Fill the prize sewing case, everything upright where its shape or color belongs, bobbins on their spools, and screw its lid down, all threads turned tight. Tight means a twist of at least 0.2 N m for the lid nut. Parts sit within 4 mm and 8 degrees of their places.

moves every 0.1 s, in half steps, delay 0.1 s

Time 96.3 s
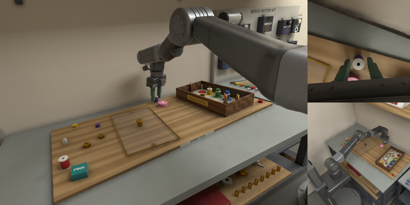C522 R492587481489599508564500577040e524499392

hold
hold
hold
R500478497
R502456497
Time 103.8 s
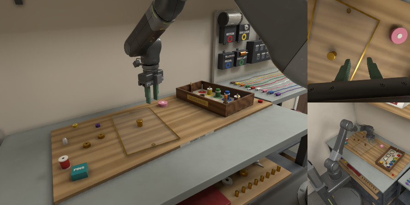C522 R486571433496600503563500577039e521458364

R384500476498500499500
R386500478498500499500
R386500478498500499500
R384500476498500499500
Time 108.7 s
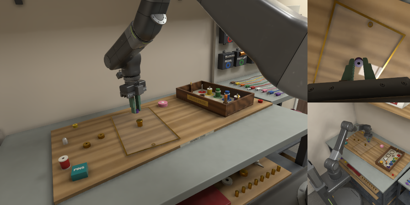C522 R474580431500600500564500577020e512468366

R621486520
R621484520
R620484522
R620486522
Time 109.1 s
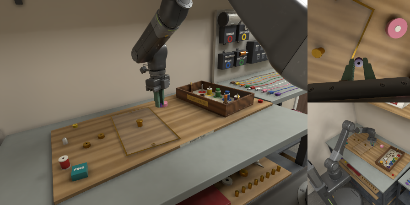C522 R500578436500600500564500577020e526460369

R621486520
R620484522
R620486522
R620486522
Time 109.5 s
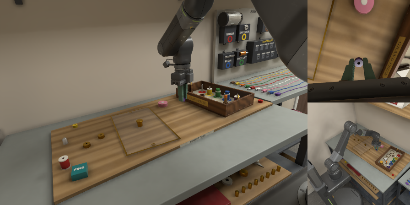C522 R527575440500600500564500577020e540455372

R621486520
R621484520
R618484520
R618486520
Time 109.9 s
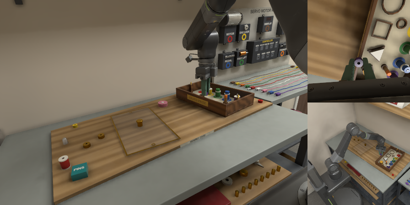C522 R553572445500600500564500577020e554453374

R618488520
R614490520
R596500517
R573514511
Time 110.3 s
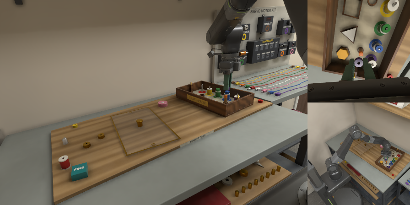C522 R579569449500600500564500577020e567454377

R543524506
R516526502
R502516497
hold
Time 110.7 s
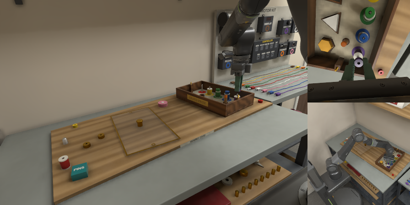C522 R590574451500600500563500577020e573457381

R500498497
hold
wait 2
R497498498
R495498497
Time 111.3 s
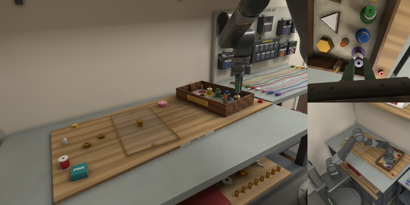C522 R590575451500600500564500577020e573458381

hold
hold
hold
R500506497
R500514497
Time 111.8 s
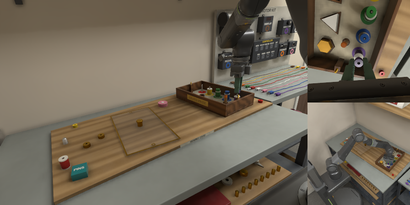C522 R589575451500600500564500577020e573458381

R500518497
R500518497
R498520496
R498524496
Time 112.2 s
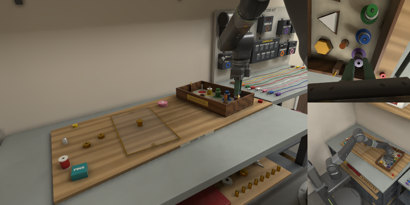C522 R589578451500600500564500577020e573459382

R500522497
R500516497500500500504
R500508497
R500498497500500500510
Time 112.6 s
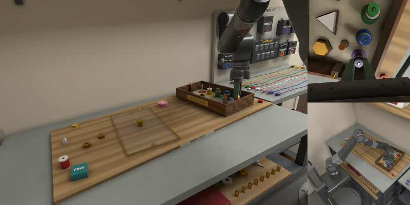C522 R589580451500600500563500577020e573460383

R500496497500500500507
hold
hold
hold
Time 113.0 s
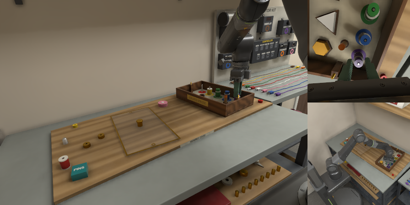C522 R589580451500600500563500577030e573460383

hold
hold
hold
R498478496
R495460497500500500503
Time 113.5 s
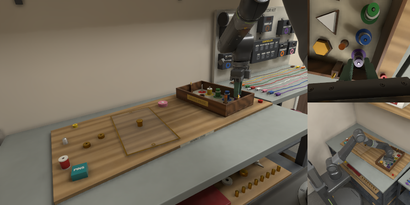C522 R589580451500600500563500577027e573460383

R481452492
R462456485500500500508
R433468477
R409482469500500500512
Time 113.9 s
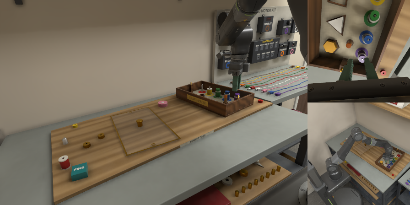C522 R585571450500600500563500577027e570454378

R391494464
R383498461
R381500460
R381500460
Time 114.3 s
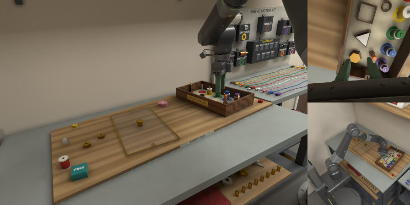C522 R563569443500600500563500577039e559450372

R381502460
R381500460
R381500460
R382500462
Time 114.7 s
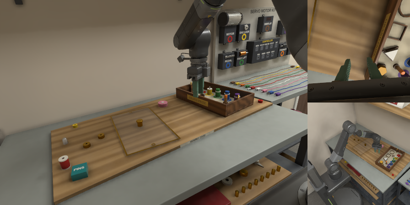C522 R537569435501600500563500577039e546448367

R382502462
R383502461
R384500459
R383500461
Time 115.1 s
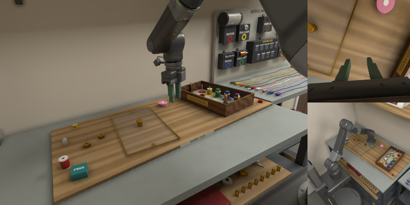C522 R510570427501600500563499577039e533449361

R383502461
R382502462
R383500461
R383500461
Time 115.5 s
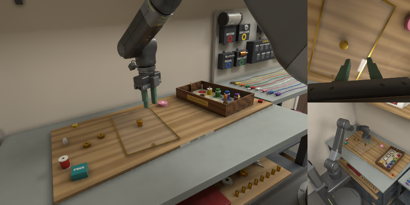C522 R484570419501600500563499577039e520453356

R383502461
R383502461
R385500462
R385500462
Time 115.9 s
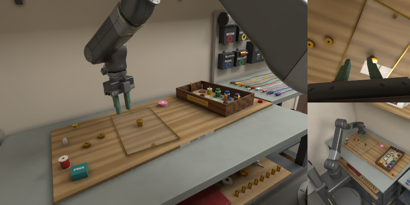C522 R458571411501600500563499577039e507461352

R385500462
R385502462
R385502462
R385502462
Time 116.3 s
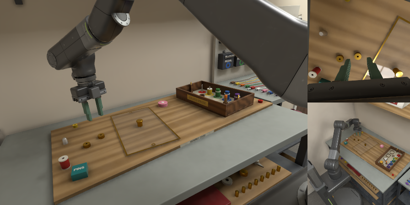C522 R432571404501600500563499577039e493472347

R395504465
R409510469
R442516481
R473520490
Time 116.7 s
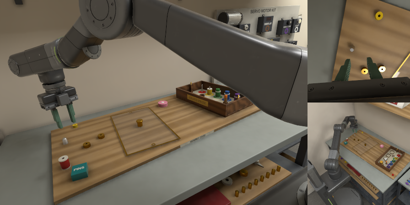C522 R408573396501600500563499577039e481491343

R492510497
hold
hold
hold
